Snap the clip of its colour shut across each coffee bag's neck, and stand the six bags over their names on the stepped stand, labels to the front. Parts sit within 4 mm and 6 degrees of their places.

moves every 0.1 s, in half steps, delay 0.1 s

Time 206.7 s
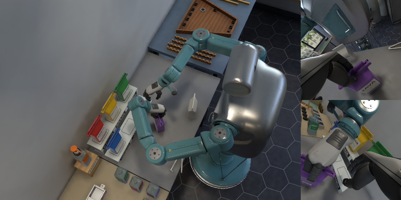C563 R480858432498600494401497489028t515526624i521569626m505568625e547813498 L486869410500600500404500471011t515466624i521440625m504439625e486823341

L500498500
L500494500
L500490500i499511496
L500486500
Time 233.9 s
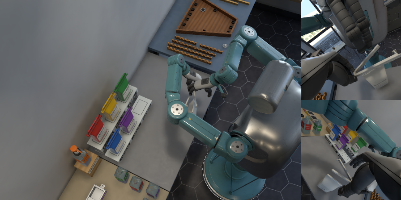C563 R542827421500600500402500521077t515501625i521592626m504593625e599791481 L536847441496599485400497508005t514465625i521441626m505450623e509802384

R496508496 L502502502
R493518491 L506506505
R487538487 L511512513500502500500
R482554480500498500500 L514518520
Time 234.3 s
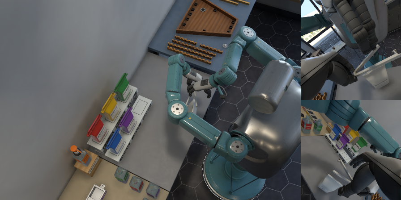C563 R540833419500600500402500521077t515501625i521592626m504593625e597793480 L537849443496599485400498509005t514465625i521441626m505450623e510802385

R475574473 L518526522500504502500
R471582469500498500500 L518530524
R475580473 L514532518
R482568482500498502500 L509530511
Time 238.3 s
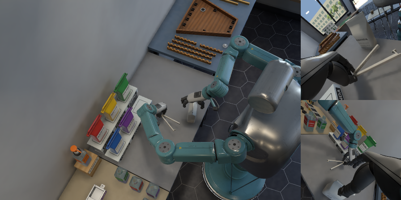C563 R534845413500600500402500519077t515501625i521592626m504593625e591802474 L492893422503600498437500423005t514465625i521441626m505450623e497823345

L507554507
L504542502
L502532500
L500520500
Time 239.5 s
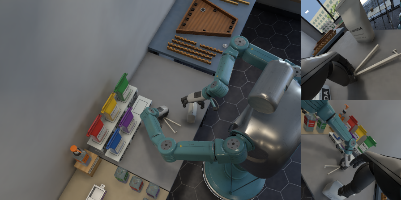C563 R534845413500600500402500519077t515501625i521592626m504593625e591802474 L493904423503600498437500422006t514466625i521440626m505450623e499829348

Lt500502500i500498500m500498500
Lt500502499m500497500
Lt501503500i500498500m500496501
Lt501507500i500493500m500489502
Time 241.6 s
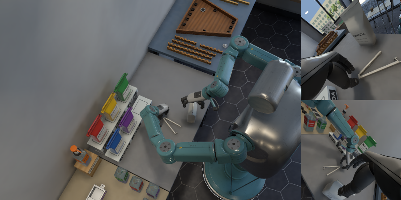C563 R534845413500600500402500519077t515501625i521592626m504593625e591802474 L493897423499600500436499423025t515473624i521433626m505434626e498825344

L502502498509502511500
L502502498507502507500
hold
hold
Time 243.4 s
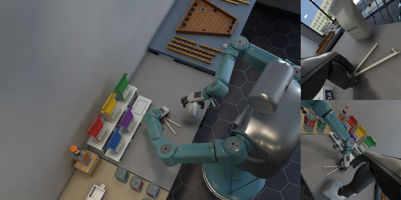C563 R534845413500600500402500519077t515501625i521592626m504593625e591802474 L493904423494600506435500424024t515473624i521434626m505434626e499828343

L500506498498500502500i500507500m500506500
Lt500495500i500508499m500506499
Lt500496500i500508499m500506500
Lt500501500i500503499m500506500
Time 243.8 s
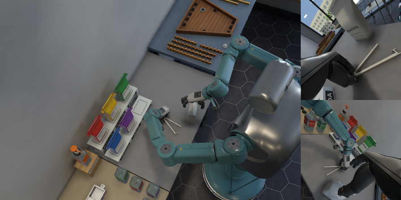C563 R534845413500600500402500519078t515501625i521593626m504593625e591802474 L493904424493600506435500424012t515467625i521440626m505441625e499828343

Lm500505500
Lt500498500i500504499
Lt501490498i500508498m500501499
Lt501484496i500512497m500502498
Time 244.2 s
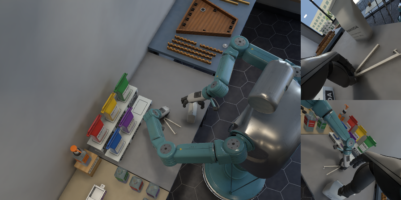C563 R534845413500600500402500519078t515501625i521593626m504593625e591802474 L493904424493600506435500424010t515468625i521440626m505447625e499828343

L498502496t502481494i499514495m500503498
L498494496t502483494
L498480498i498516494m500502499
L500462502t504485495
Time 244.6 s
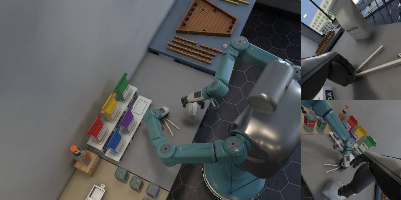C563 R533846413500600500402500519078t515501625i521593626m504593625e591802474 L493903423493600505435499424003t513464624i521441626m505450623e498827342

L504444502500502500500t502492498i500507498
L506432503500504500500t502491497i500507498
L511418507500508498500t501502502i501501501m500500502e490456495
L519406512498512498500t501501502i500501501
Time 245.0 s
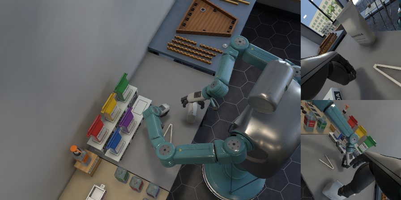C563 R534845413500600500402500519078t515501625i521593626m504593625e591802474 L493891424493600505434499425000t515457622i521449625m505449624e496821340

L525398513496516498500t501500502
L531400515496518498500t501500500
L534414518498520498500t501492498i499506498m500503499
L523452512498514500500t501496498i500504498m500502499
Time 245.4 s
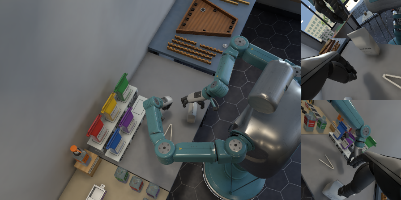C563 R534845413500600500402500519078t515501625i521593626m504593625e591802474 L500869427495600504424499434000t515459624i521449626m505450625e495812343

L508484505
Li500503499
hold
L500500500
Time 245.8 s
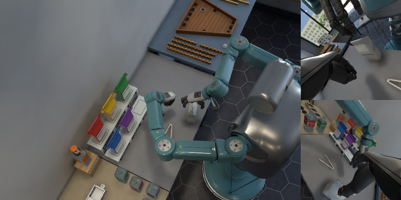C563 R533845413500600500402500519078t515501625i521593626m504593625e591802474 L501867427495600504423498436000t515459624i522449626m504450625e495811344

hold
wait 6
L500502498500504500500
L500506496500506500500t501500500i500499500m500497500
L503512492500512500500t500507500i500489501m500490500
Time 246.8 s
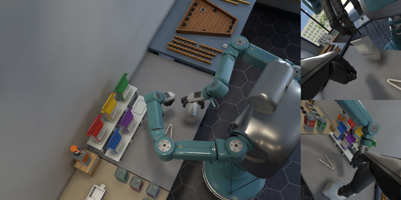C563 R534845413500600500402500519078t515501625i521593626m504593625e591802474 L501867427495600504421498438000t515459624i521449626m504450625e495812344

L503516488500520500500t500513501i500485501m500488501
L504522484502528500500t500513500i500487499m500486500
L504526482502532500500m500491500
L504530480500534500500t500504500i500497499
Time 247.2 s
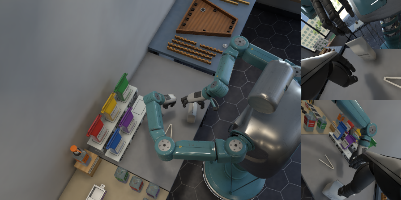C563 R534845413500600500402500519078t515501625i521593626m504593625e591802474 L501871425496600506413499450019t515471624i521436626m504437625e496815345

L504530478500536500500
L504532478502538500500
L504532478502538500500
L506532479500538500500e504508517
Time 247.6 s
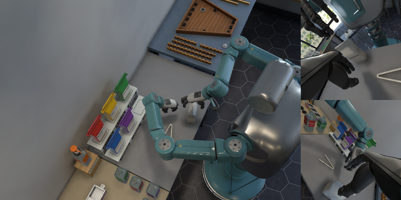C563 R534845413500600500402500519078t515501625i521593626m504593625e591802474 L503878420498600508402499478024t515473624i521434625m504434625e496818347

L504532478500538500500
L504532478500536500500
L504534478500536500500
L504536480500534500500
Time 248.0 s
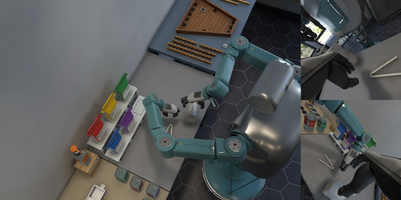C563 R534845413500600500402500519078t515501625i521593626m504593625e591802474 L504884416500600508400499501024t515473624i521434625m504434625e497821351

L504540482500530500500
L501546486500522500500
L501548490500514500500
L500540496500508500500
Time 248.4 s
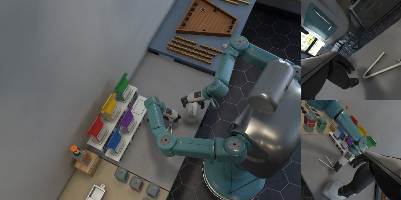C563 R534845413500600500402500519078t515501625i521593626m504593625e591802474 L504894412502600508402500522024t515473624i521434625m504434625e499825354

L500528498
hold
L500504500
hold
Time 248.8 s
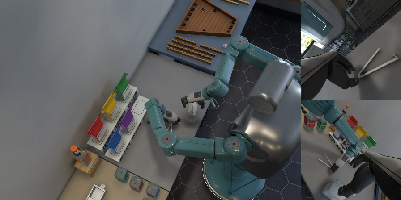C563 R534845413500600500402500519078t515501625i521593626m504593625e591802474 L504898412502600508403500523024t515473624i521434625m504434625e500827355

hold
L500504500
L500510502
L502518502e501502508
L502522502500498500500
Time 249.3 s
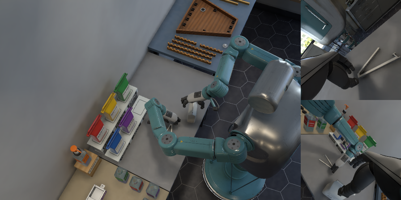C563 R534845413500600500402500519078t515501625i521593626m504593625e591802474 L504900412502600508403500523024t515473624i521434625m504434625e500828355

L500522502
L500522500
L500516500
L500512500
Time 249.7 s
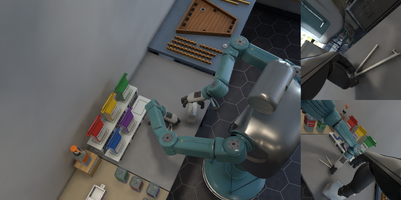C563 R534845413500600500402500519078t515501625i521593626m504593625e591802474 L504904412502600508402500522024t515473624i521434625m504434625e501829357

hold
hold
L500504500t500496500i500502500m500502500
L500504500500502500500t500494500i500504500m500504500
hold
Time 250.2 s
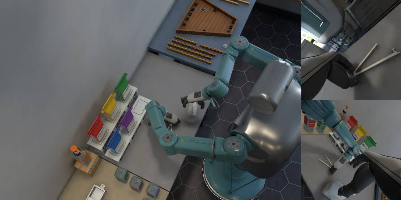C563 R534845413500600500402500519078t515501625i521593626m504593625e591802474 L505904413502600508403500523021t515471625i522435625m504435625e501830357

Lt500495500i500504500m500504500
Lt500495500i500505500m500504500
Lt500495500m500504500
Lt500494500i500505500m500504500
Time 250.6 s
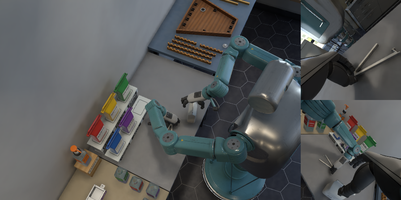C563 R534845413500600500402500519078t515501625i521593626m504593625e591802474 L505904413502600508403500523012t515466625i522438626m504440625e501830357

Lt500500499i500500499m500504500
Lm500504500
Li499500499m500505500
L498500498i499500500m500505500
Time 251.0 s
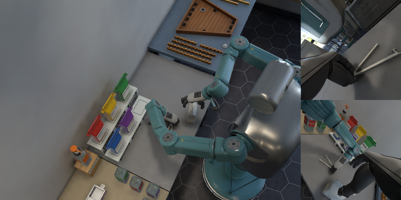C563 R534845413500600500402500519078t515501625i521593626m504593625e591802474 L505904413502600508403500523010t514466624i522438625m504445625e501830357

L498492498i500499500m500505500
L498476500t501494499i500502499m500500499
L500462502t502488497i500507498m500501498
L498446504t502484495i499510497m500502498
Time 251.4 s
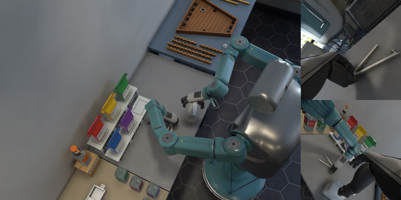C563 R534845413500600500402500519078t515501625i521593626m504593625e591802474 L504900412502600508403500523006t515464624i521437625m504448624e500828356

L493434509i499511497
L484422518t502488496e491460509
L477412528e496454524
L470406533i500513496e498454536
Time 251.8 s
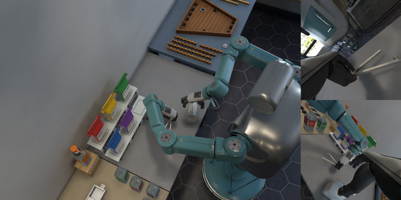C563 R534845413500600500402500519078t515501625i521593626m504593625e591802474 L501885416502600509403500523003t514462623i521437625m504451623e499820357

L470406535e504456541
L474410538e507458545
L478414536
L492426535
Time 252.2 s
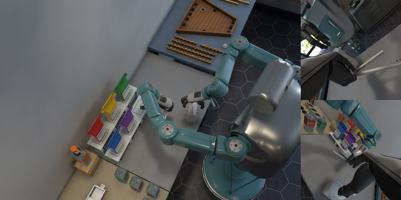C563 R534846413500600500402500519078t515501625i521593626m504593625e591802474 L496866423502600509403500523003t514462623i522438625m504451623e500811366

L508438535498498502500
L527454535496498502500
L543466535496498504500
L563478537494498503500
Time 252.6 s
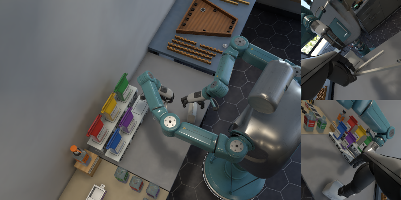C563 R534845413500600500402500519078t515501625i521593626m504593625e591802474 L502855431500600506402499522003t514462623i522438625m504451623e502807372

L578488538494496503500e510488519
L592496540494496503500
L599500538494496503500
L599500538494496501500
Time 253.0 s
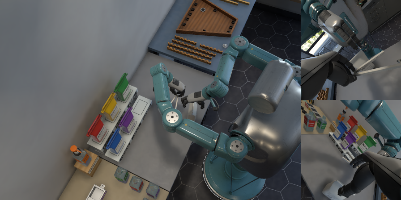C563 R534845413500600500402500519078t515501625i521593626m504593625e591802474 L518854438497600501402497519003t514462623i522438625m504451623e505805377

R500502500 L593502538494496501500t504488496i498512496m500501500e524498539
R500508500 L579506532494498501500e525496535
R500516500 L566508527496498502500
R498530498500498500500 L548512519498498502500
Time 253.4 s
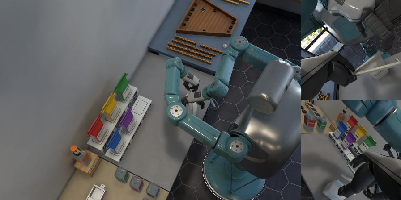C563 R534847413500600500402500519078t515501625i521593626m504593625e591803474 L535855445496600497402497518003t514462623i521437625m504451623e510805385

R498538498 L535516514498498500500
R500536498 L519518508
R500524500 L508514503
R500512500 L500508500
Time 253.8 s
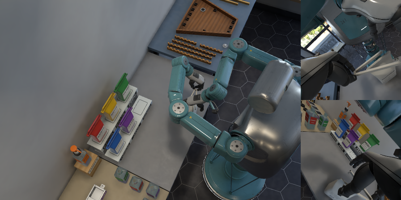C563 R533854412500600500402500518078t515501625i521593626m504593625e591807474 L540858447496600496401497517003t514462623i521437625m504451623e512807387

hold
hold
hold
L500500500498500502500
L500502500496498500500
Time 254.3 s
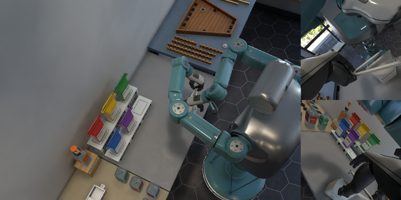C563 R533854412500600500402500518078t515501625i521593626m504593625e591807474 L540858447496600496401497517003t514462623i521437625m504451623e512807387

L500502502494496499500
L498504502490494499500
L500504504486494499500
L500506504486494497500
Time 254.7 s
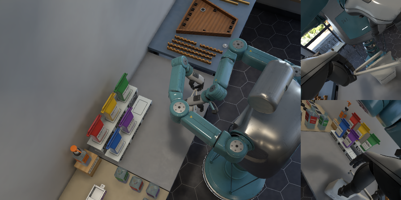C563 R533854412500600500402500518078t515501625i521593626m504593625e591807474 L540859447497599489401498513003t514462623i521437625m504451623e514808390

L500508504486492497500
L500510502488494499500
L500516500492496499500
R500502500 L500524500
